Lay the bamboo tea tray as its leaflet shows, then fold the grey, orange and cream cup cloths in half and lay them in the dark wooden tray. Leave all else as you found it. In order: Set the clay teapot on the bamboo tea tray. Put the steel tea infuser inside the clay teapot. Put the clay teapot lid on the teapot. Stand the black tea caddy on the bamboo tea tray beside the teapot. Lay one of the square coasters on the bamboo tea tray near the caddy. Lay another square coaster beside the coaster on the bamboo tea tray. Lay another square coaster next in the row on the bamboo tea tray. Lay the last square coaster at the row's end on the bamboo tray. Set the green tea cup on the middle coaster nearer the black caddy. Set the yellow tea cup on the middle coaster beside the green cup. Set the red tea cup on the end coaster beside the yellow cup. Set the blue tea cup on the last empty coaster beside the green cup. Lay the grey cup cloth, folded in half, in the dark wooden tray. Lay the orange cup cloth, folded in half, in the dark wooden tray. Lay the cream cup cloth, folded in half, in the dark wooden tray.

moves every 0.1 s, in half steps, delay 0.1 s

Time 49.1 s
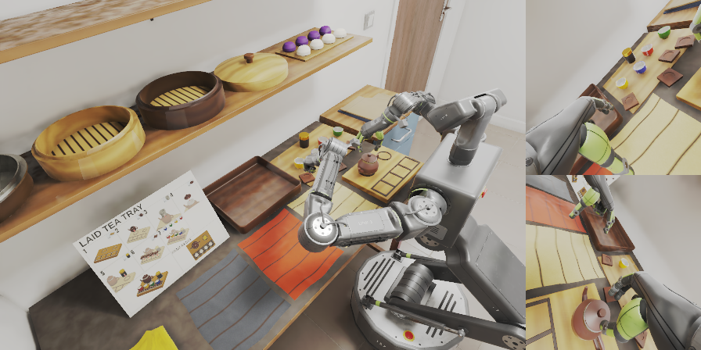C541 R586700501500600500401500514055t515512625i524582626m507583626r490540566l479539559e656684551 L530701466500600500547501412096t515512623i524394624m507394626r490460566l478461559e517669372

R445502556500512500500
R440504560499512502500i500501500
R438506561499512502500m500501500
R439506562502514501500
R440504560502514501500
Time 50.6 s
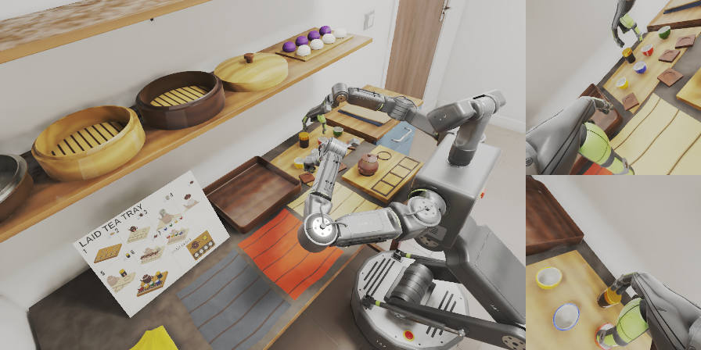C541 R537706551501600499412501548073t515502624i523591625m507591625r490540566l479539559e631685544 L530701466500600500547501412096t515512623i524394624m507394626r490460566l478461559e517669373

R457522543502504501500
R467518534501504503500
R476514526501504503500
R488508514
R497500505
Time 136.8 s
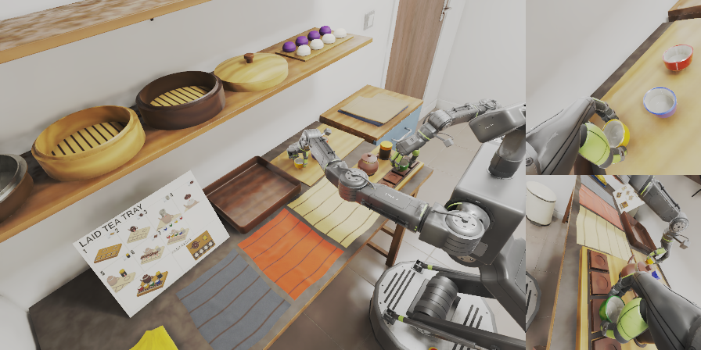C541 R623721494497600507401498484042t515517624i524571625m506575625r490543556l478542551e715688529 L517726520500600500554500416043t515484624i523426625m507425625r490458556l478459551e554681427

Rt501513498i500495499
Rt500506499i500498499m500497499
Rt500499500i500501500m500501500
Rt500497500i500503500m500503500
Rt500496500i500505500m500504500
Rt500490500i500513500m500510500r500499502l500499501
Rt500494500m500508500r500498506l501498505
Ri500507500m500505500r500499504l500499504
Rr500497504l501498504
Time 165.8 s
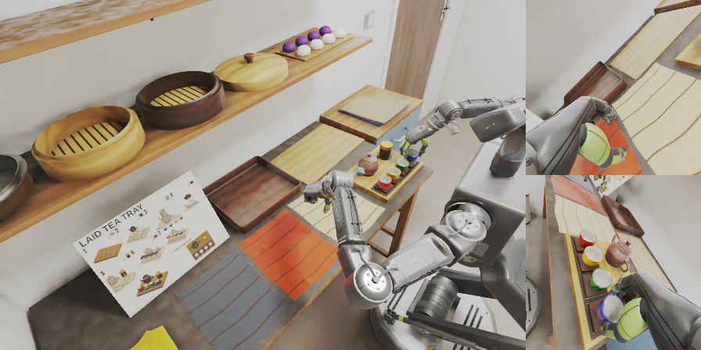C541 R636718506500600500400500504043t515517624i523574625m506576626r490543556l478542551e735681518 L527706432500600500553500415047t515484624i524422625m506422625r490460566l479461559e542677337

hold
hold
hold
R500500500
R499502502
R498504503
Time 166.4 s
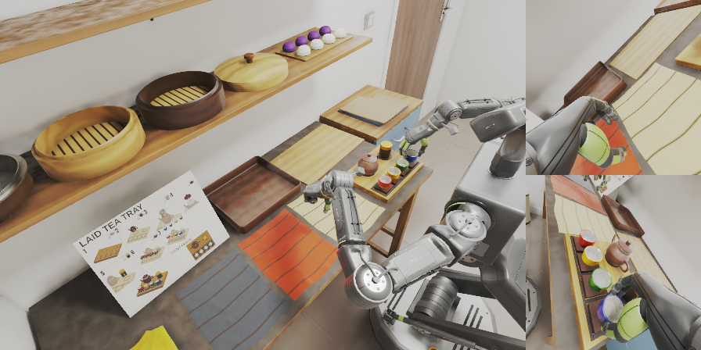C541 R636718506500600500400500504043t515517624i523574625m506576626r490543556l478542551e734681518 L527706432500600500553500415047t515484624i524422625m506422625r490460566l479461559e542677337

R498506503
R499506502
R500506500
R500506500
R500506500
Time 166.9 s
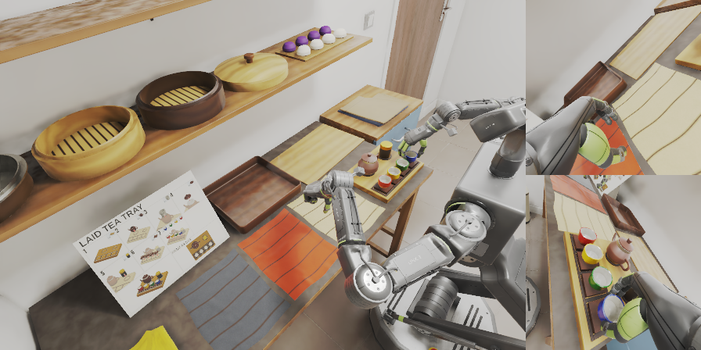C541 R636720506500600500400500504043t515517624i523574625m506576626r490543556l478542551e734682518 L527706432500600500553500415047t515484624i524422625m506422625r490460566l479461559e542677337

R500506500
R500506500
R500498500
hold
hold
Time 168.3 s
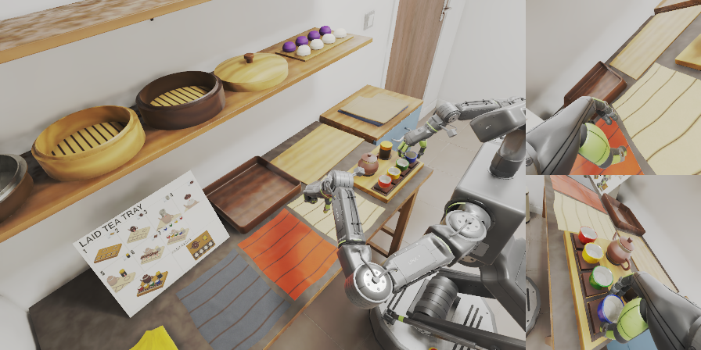C541 R636721506500600500400500504048t515514625i524576625m507578626r490543556l478542551e734682518 L527706432500600500553500415047t515484624i524422625m506422625r490460566l479461559e542677337

Rt500496500i500507500m500506500r500499504
Rr500498507l501498506
Rl500499503
Rr500500503
Rr500500502l500500502
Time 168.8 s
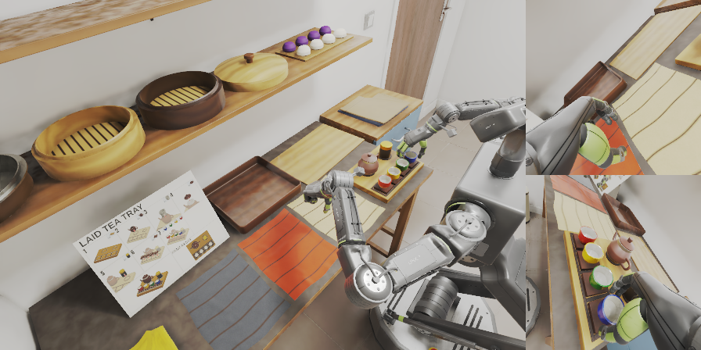C541 R636721506500600500400500504060t515509625i524584625m507584626r490541563l478540556e734682518 L527706432500600500553500415047t515484624i524422625m506422625r490460566l479461559e542677337

Rr500500502
hold
Rr500500502l500500502e499514502 Lt500504500i500496500m500496500e498512503
R500490500 Lt500506500i500494500m500494500
R500476500 L501498498t500506500
R500458500l501499501 L501496498500502500500
R498446499
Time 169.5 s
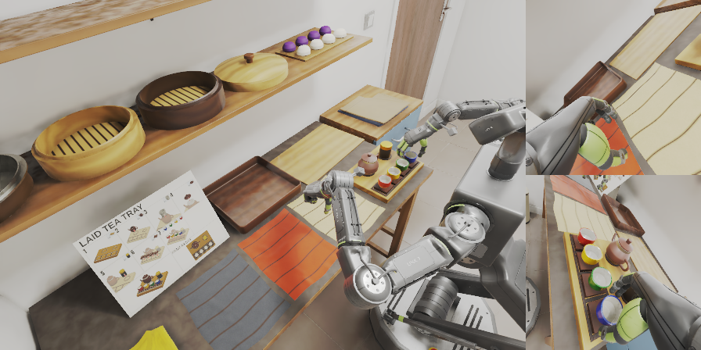C541 R636719506500600500400500504060t515509625i524584625m507584626r490541566l478540559e734683518 L527706432500600500553500415057t515489624i524417625m506417625r490460566l479461559e542679338

R493434492500502500500 L499500497500502500500
R485428482500504500500
R463444463500510500500 L501498498500502500500
R445470443501516498500 L502498497
R435488433499520497500e360486549 L500500496500502500500e504500498
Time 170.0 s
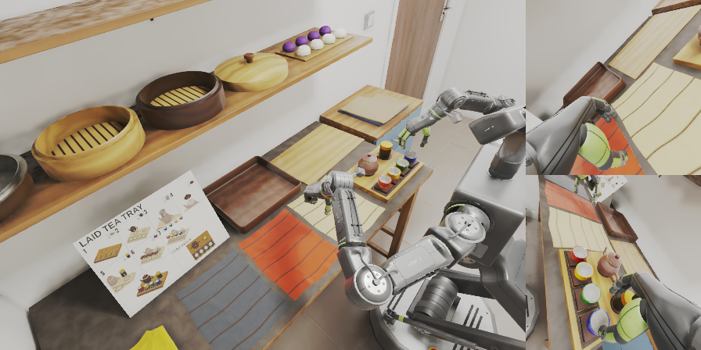C541 R631702502499600500400499509060t515509625i524584625m507584626r490541566l479539560e721684526 L527706432500600500552500414059t515490624i524416625m506416625r490460566l479461559e542679337

R432494429498522499500 L500500496500504500500
R432494429500520500500 L502498497
R431494431500520500500 L503496495500504500500
R426498435500520500500 L503498495500504500500
R422500440500520500500 L503498495500504500500
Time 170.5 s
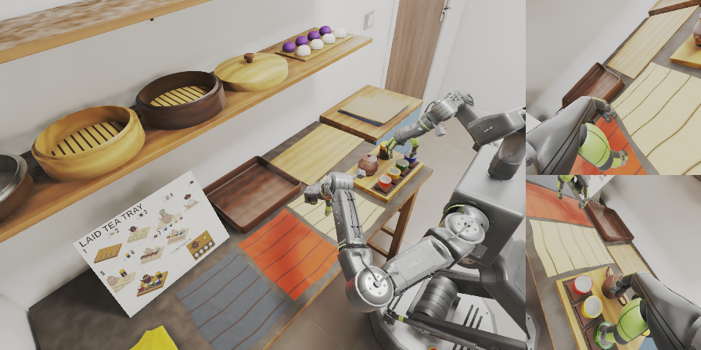C541 R612700483500600500404500528060t515509625i524584625m507584626r490541566l479539560e681677534 L527706431500600500549500413059t515490624i524416625m506416625r490460566l479461559e543679336

R419504447499518502500
R417508455499516502500 L504498498500502500500
R414512461500514500500 L504498498500502500500
R412514464500514500500 L505498496500504500500
R416514466499514502500e428492452
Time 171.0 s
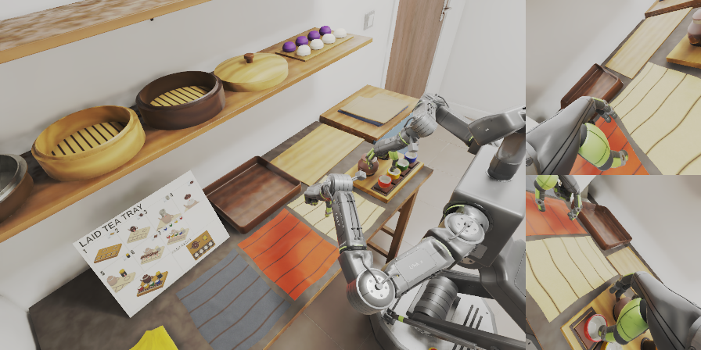C541 R589702469501600500410501544060t515509625i524584625m507584626r490541566l479539560e649672524 L527706430500600500547500412059t515490624i524416625m506416625r490460566l479461559e543679335

R419514468499512502500e441474450 L504498498
R429510471501510503500e452472455 L504498498500502500500
R442508476501508503500e460486461
R457506483499508502500 L503496499
R469504489 L503496499502502501500
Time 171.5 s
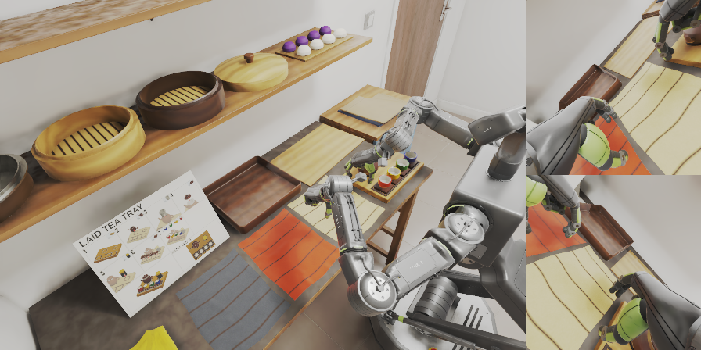C541 R567706461500600501415500553060t515509625i524584625m507585626r490541566l479539560e633668511 L527707429501600500545500411059t515490624i524416625m506416625r490460566l479461559e544679334

R484502496499502502500
L504496500500500500500
hold
hold
hold
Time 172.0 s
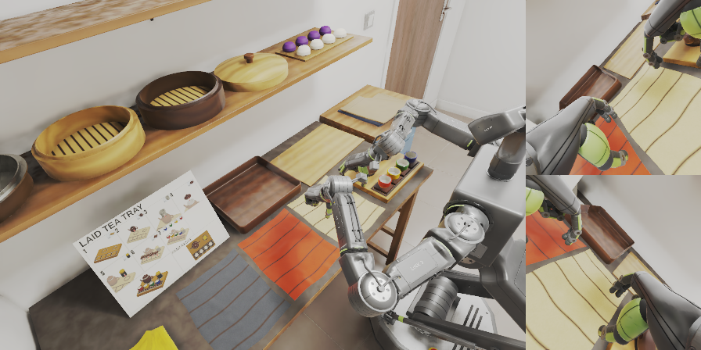C541 R563707460500600500417500555060t515509625i524584625m507585626r490541566l479539560e630668508 L528706429501600500544500410059t515490624i524416625m506416625r490460566l479461559e544679334

hold
hold
R505496498
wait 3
Li500499500
Lt500504501i500495501m500497500r500501503
Lt500511501i499487501m499490501r500503518l501504509
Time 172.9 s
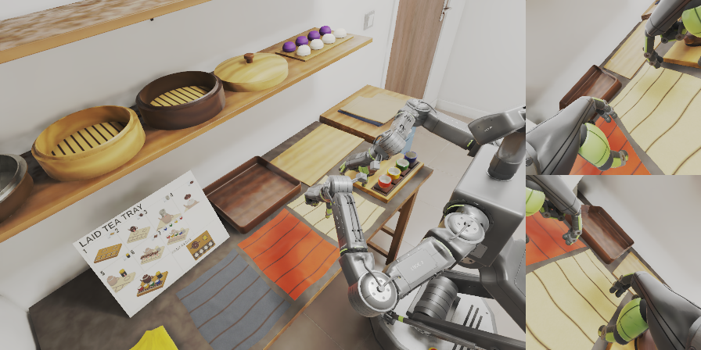C541 R563706459500600500417500555060t515509625i524584625m507585626r490541566l479539560e630668508 L528706429501600500544500410060t515491624i524416625m506416625r490460566l479461559e544679334

Lt500517500i498482500m498483501r497482546l499496533
Lt500517498i498484498m498482500r497443552l495467547
Lm499487499r497438535l489438533
Li499497499r500453509l493445511
Lr501480498l499469496
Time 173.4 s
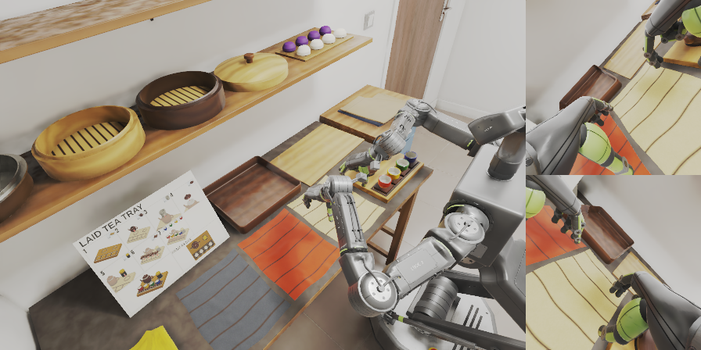C541 R563706459500600500417500555060t515509625i524584625m507585626r490541566l479539560e630668508 L528706429501600500544500410096t515511623i522394624m504395626r487407624l472418609e544679334

Lr501491498l502489496
Lr500496499l501495497
Rt500496500i499505501m500502500r500499502 Ll500495497
Rt500489500i498511501m499509500r499500521l501498510
Rt500483499i498518499m498516500r497520547l500505533
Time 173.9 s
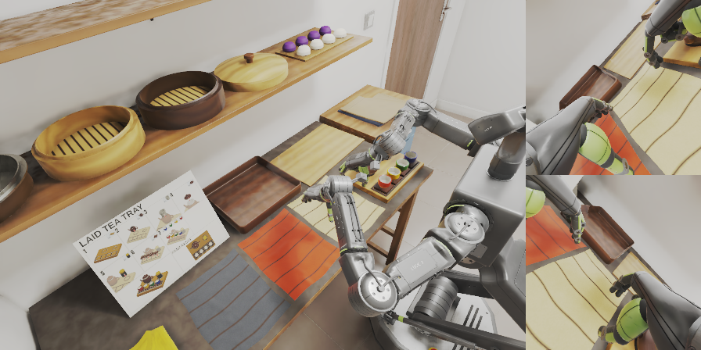C541 R563706459500600500417500555064t515507625i523587626m507586626r490540568l479538560e630668508 L528706429501600500544500410096t515512623i521394624m504394626r488393622l473399604e544679334

Rt501483499i498516498m498518500r496552551l495534547
Rm498513499r498564531l492563531
Rr500540509l494553511
Rr501518499l498530496
Rt500499500r500508499l500510496
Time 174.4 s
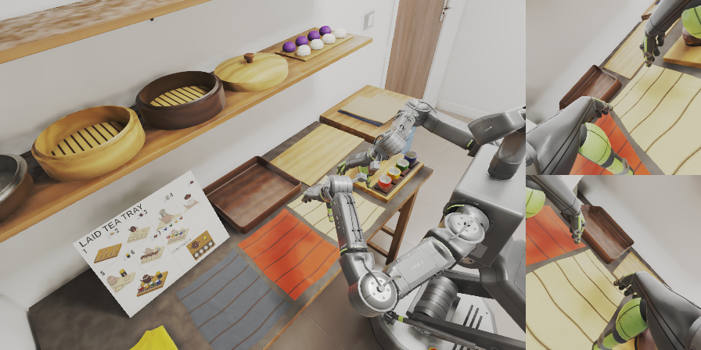C541 R563706459500600500417500555096t515489623i521606624m504606625r487599623l472596607e630668508 L528706429501600500544500410096t515512623i521394624m504394626r488393622l472398604e544679334

Rr500507499l500507496 B500501500
Rl499505497 B501505500
B502512500
B502519500
B503526500
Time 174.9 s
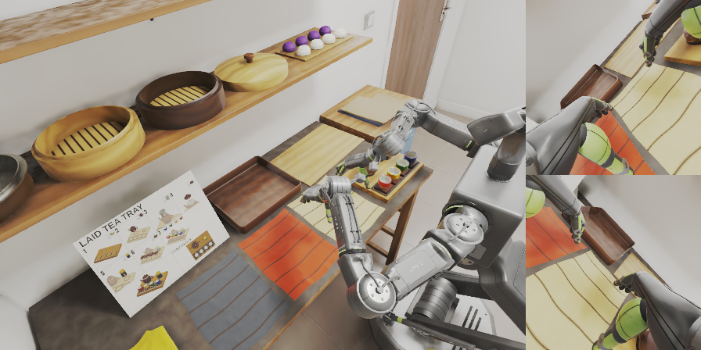C541 R561706458500600500417500555096t516488623i521606624m504606625r487607622l473601604e628668506 L525706427500600500544500410096t515512623i521394624m504394626r488393622l472398604e542679332

B504532500
B505537500
B506542500
B506548500
B507552500
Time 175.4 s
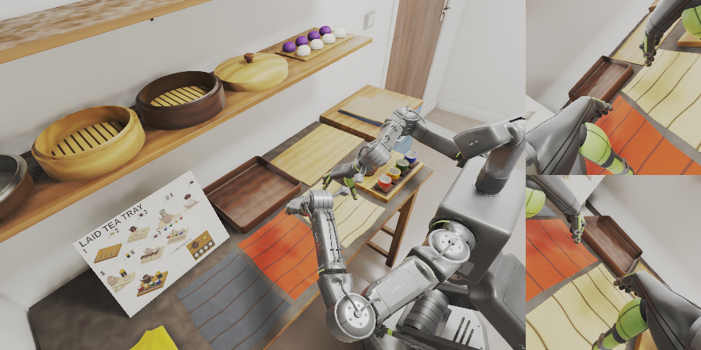C541 R545706444500600500417500555096t516488623i521606624m504606625r487607622l473601604e614668495 L510706414500600500544500410096t515512623i521394624m504394626r488393622l472398604e528679320

B507555500
B508558500
R503498502 B508560499
L502498501 B508562499
B508563500
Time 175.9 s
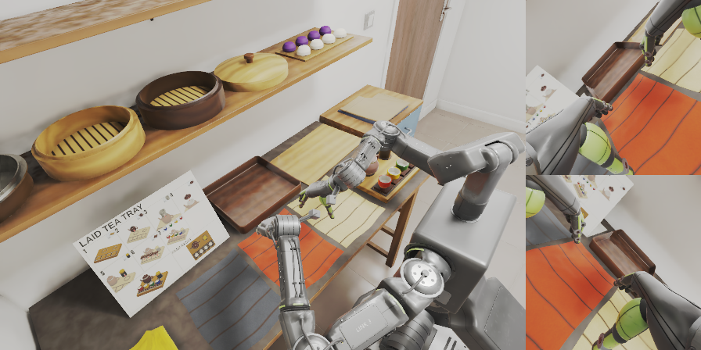C541 R521706424500600500417500555096t516488623i521606624m504606625r487607622l473601604e590668475 L485706393501600500544500410096t515512623i521394624m504394626r488393622l472398604e504679300

B508562500
B508561500
B508559500
B507557500
B507554500
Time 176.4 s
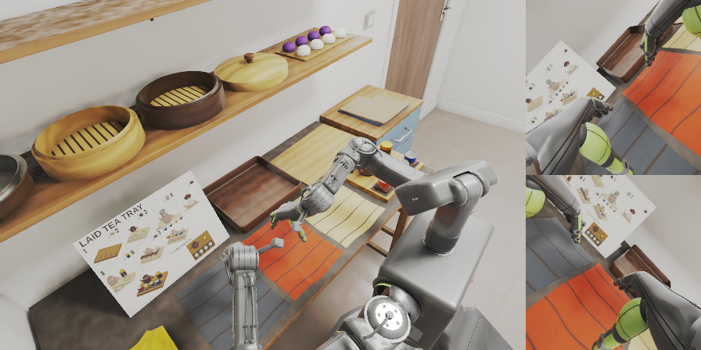C541 R495706402500600500417500555096t516488623i521606624m504606625r487607622l473601604e564668453 L459707371501600500544500410096t515512623i521394624m504394626r487393622l472398604e478679278

B506550500
B506545500
B505540500
B505535500
B504529500
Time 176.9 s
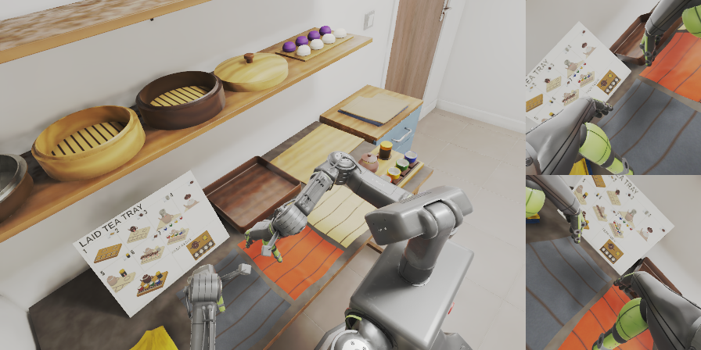C541 R475706385500600500417500555096t516488623i521606624m504606625r487607622l473601604e544668435 L439707355501600500544500410096t515512623i521394624m504394626r487393622l472398604e457679261

B503522500
B502515500
B501509500
hold
hold
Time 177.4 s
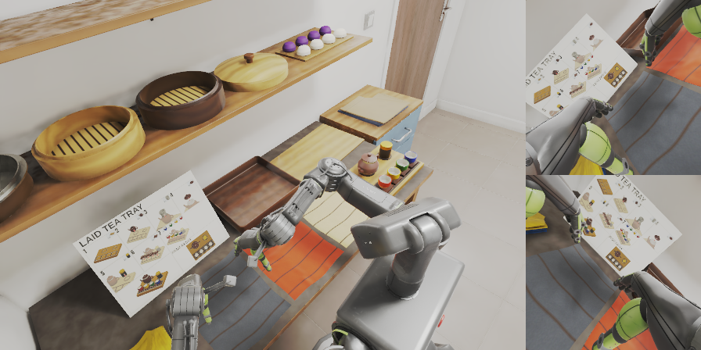C541 R468706379500600500417500555096t516488623i521606624m504606625r487607622l473601604e535668428 L432707349501600500544500410096t515512623i521394624m504394626r487393622l472398604e449679254

hold
hold
hold
R498508499t499514501i500491501m500490500r500490500l500491504 L498506499t500491501i500509501m500509499r500510500l500509504
R497516498t499516501i500489501m500488500r500488500l500489505 L497516498t500489501i500512501m500512499r500512500l500511505
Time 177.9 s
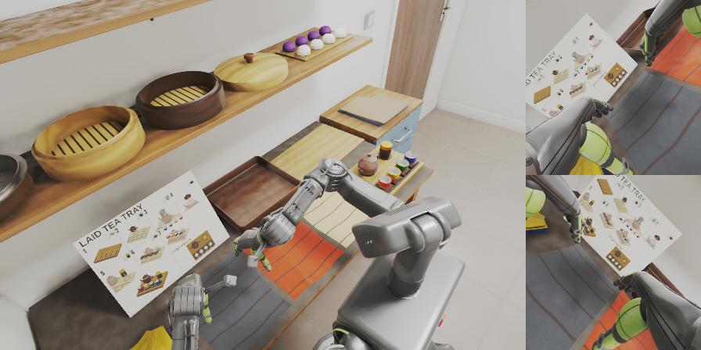C541 R468707379500600500417500555096t516488623i521605624m504606625r487607622l473601604e535668428 L432707349501600500544500410096t515512623i521394624m504394626r487394622l473398604e449679254

R497522498t500514500i500486500m500488500r500489500l500488504 L495522497t500486501i500514501m500512500r500512500l500512504
R495524497t500512500i500488500m500488500r500489500l500492501 L495522497t500488500i500512500m500513501r500512500l500509501
R495524497t500507500i500488500m500488500r500489500l500496500 L494520499t500488500i500512500m500513501r500512500l499503500
R495522497t500507500i500494500m500488500r500489500l500496500 L493520496t500489500i500510500m500512500r500512500
R495522497t500505500i500495500m500495500r500495500 L495522497t500496500i500501500m500500499r500505500l500500499
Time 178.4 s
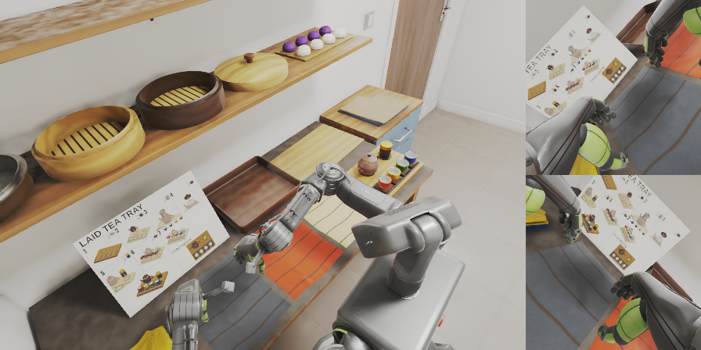C541 R466713379500600500417500555060t515509624i521584625m504585625r487587622l473585609e533672427 L430713348501600500544500410061t515492624i521416625m504415626r488415622l473415610e449680252

R495524497t500501500i500499500m500501500r500495500 L494522499t501491500i500503500m500501500r500504500l500503500
R497524498t500505500i500496500m501500500 L494522499t500501500i500501500m500501500
R497524501t500502500m500497500 L495522497t500496500i500504500m500504500
R497524501500502500500t500504500m500498500 L497522498t500501500i500501500m500503500
R498524499t500499500m500498500 L498522499t500495500i500502500m500501500
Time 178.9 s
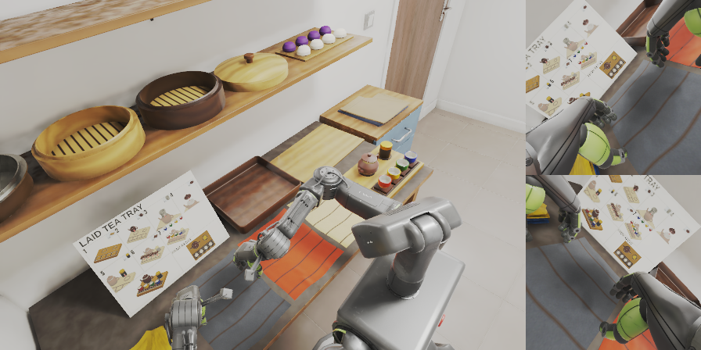C541 R464721378500600500417500556050t515515624i521579625m504581625r487580622l473582609e532676427 L428720347501600500544500410051t515485624i521420626m504419625r488420622l472418609e450682251

R501524498t500499500m500499500 L500522500t500501500i500500499m500501500
R503524499t500499500 L503522499t500501500i500500499
R503524499e498510499 L503522499i500499500
R502524501e500504500 L503524499
R503524499e498512499 L504522500
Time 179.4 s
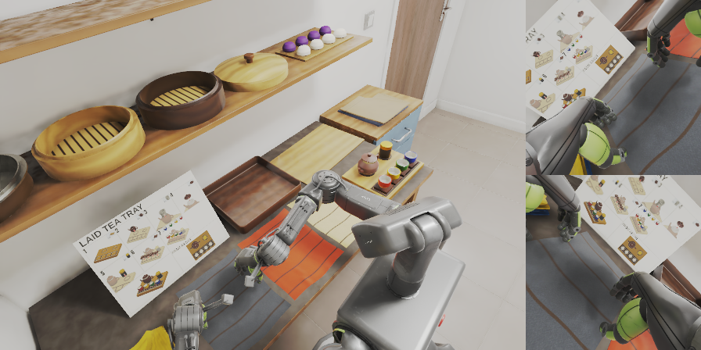C541 R463728378500600500417500556050t515514624i521579625m504580625r487580622l473582609e531680426 L427727347500600500544500410050t515485624i521420625m504420625r488420622l472418609e451683250

R503520499e498514499 L503518502
L502510501
hold
hold
hold
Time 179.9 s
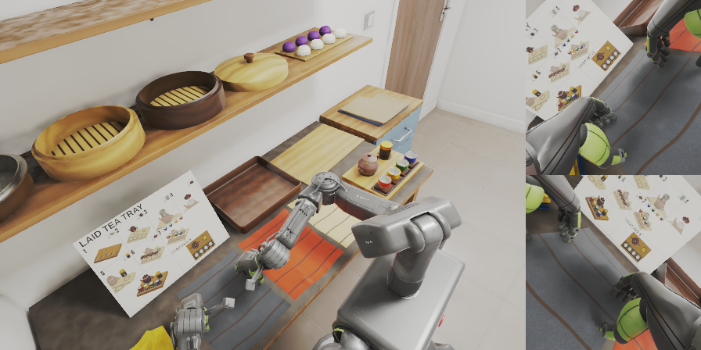C541 R464731378500600500417500556050t515514624i521579625m504580625r487580622l473582609e531682426 L427731347500600500544500410050t515485624i521420625m504420625r488420622l472418609e451684250

hold
R502500501
R504504500501500503500 L503502499503502502500
R504506500 L503504499
R503504499 L503504499
R502504501502500501500 L502504501
R502504501 L502504501
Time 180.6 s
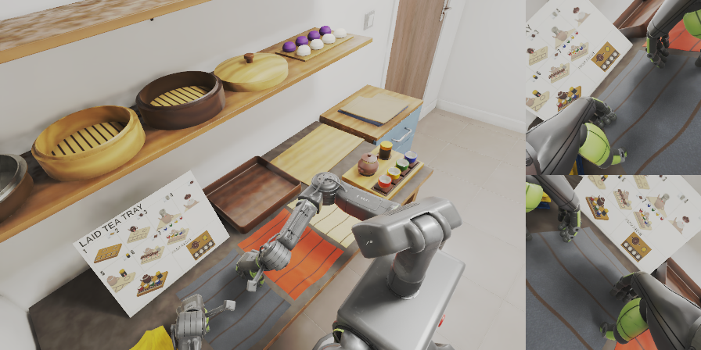C541 R464733378499600501417499556050t515514624i521579625m504580625r487580622l473582609e532682427 L427732347499600502543502410050t515485624i521420625m504420625r488420622l472418609e451684249

R503504499 L503504499
R503506499 L503504499
R503506499 L502504501
R502504501 L502504501
R502506501 L502504501
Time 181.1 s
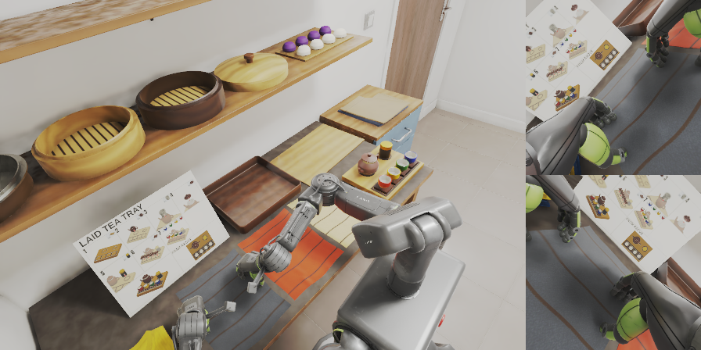C541 R464734378498600501417498556050t515514624i521579625m504579625r487580622l473582609e531683426 L427734347500600501544502410050t515486624i521420625m504420625r488420622l472418609e451685250

L502506501m499500500
hold
hold
Rt501506500i500497500m500499500r500494500l500494500 Lt501494500i500503500m500501500r500506500l500506500
Rt501516498i500492499m500496499 Lt502483497i500508499m500504499
Rt502526495i500487498m500493499r500495500l500495500 Lt502473494i500514498m500507499
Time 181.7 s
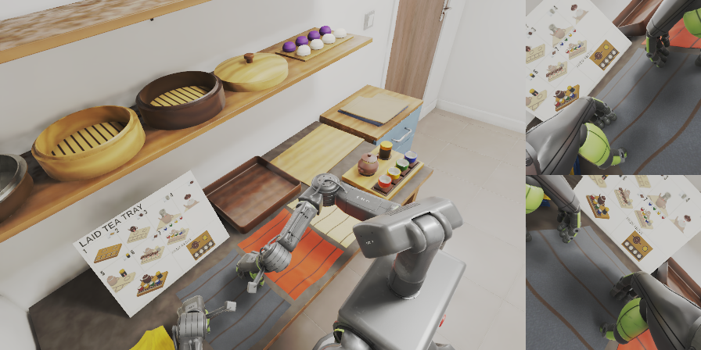C541 R464734378499600501417498556049t515515624i521577625m504579625r487577622l473579610e531683426 L427734347499600501544502410049t514486624i521421625m504421625r488423622l472421609e451685250

Rt502526495i500488498m500492499r500497500l500497500 L502504501t502473494i500514498m500508499r500503500l500503500
Ri500491499m500493499r500495500l500495500 Lt501486496i500511498m500507499r500505500l500505500
Rt500502500i500496500m500494500r500493500l500493500 L504504498t500499501i500507499m500505500r500507500l500507500
R505504498t499495502m500494500r500492500l500493500 L504504498t499506503i500502500r500507500l500507500
Rt499492503i500501501m500496501l500495500 Lt499508504i500500501m500502501r500505500l500505500
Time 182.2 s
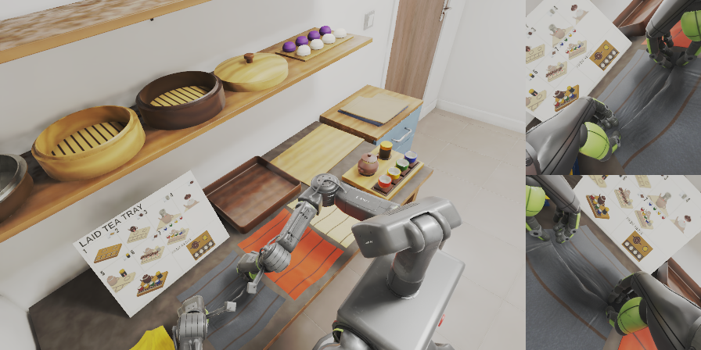C541 R463735378498600502417497556012t516540620i521563624m504571624r487569622l473570610e531683426 L427734348499600502543502410012t516460620i521435623m504431624r488432622l472429609e451685250

R505506498t499493503i500502501r500496500l500496500 L502506497t499507503m500502501r500503500l501504500
Rt500494502i500502501 Lt500506502i500499501r500502500
Rt500495501i500503500l500499500 Lt500505501i500498501m500501501r500501500l500501500
Rt500492502i500505501m500500501r500504500l500504500 Lt500508502i500496501m500499501r500496500l500496500
R505506498t499489502i500507501m500502501r500509500l500508500 Lt500511502i500493501m500496501r500492500l500492500
Rt499488502i500507501m500503501r500509500l500509500 Lt500512502i500492501r500491500l500491500
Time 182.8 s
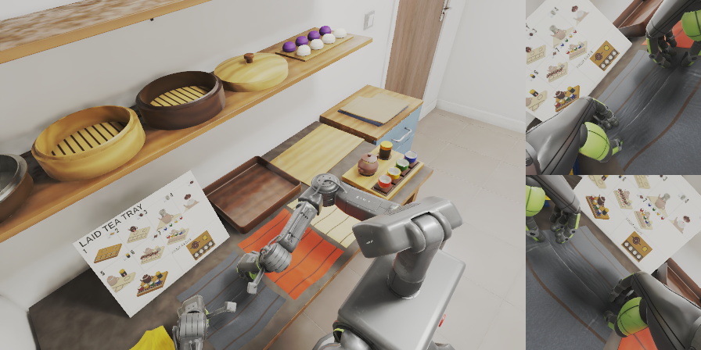C541 R463734378498600502417497556021t516532623i521566624m504570625r487564622l472567610e531683426 L427734348499600503543503410020t515468623i521435625m504431625r488435622l472433609e451685249

Rt499487501i500506500 L502506497t499513502i500493501m500495501
Rt500487501i500505500m500503500 Lt499514501i500493500
Rt500488501 Lt499514501i500495500m500496500
R504506500t500489501i500501500 Lt499513501i501496500
Rt500500501i500499500m500499500r500495500l500495500 Lt500504501i500499500m500499500r500505500l500504500
